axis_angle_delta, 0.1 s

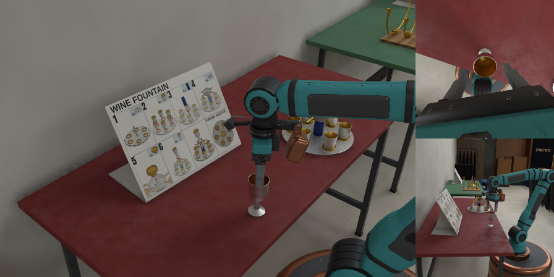R 349 -31 148, 0 0 -100, 18 -98 0, 81. Camera 214 928 899, 23 -80 -56, -96 -27 -1

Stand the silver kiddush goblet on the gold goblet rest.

position: -0.1 0.0 -1.5
